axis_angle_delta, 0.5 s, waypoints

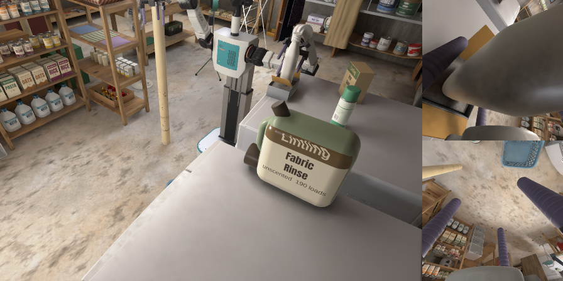R 615 -240 1560, 0 0 -100, 0 100 0, 116. L 569 607 1517, 89 8 -45, 43 -46 77, 116. Camera 1839 1032 2111, -63 -42 -65, -59 81 5

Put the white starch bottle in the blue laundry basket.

right position: -0.1 0.0 0.0; rotation: 0.65 -0.76 -0.03 0.1
left position: 1.5 0.4 -1.1; rotation: 0.29 -0.95 0.04 0.2
